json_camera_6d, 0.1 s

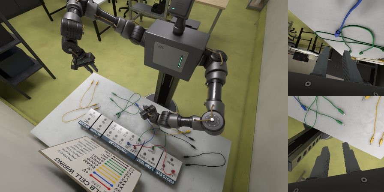R -321 -163 822, 25 46 85, -97 20 17, 26. L -14 87 972, -45 -26 85, -81 51 -28, 26. Base. Camera 946, 3 -53 -84
{"right": {"position": [-0.321, -0.163, 0.822], "rotation": [0.088, 0.863, -0.497, -0.965, 0.197, 0.172], "gripper": 0.026}, "left": {"position": [-0.014, 0.087, 0.972], "rotation": [0.361, 0.819, 0.446, -0.814, 0.510, -0.278], "gripper": 0.026}, "base": [0.000, 0.000, 0.000]}

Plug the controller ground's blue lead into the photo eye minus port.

{"right": {"position": [-0.323, -0.167, 0.822], "rotation": [0.089, 0.867, -0.490, -0.966, 0.196, 0.171], "gripper": 0.026}, "left": {"position": [-0.027, 0.085, 1.003], "rotation": [0.292, 0.848, 0.443, -0.839, 0.449, -0.307], "gripper": 0.026}, "base": [0.000, 0.000, 0.000]}
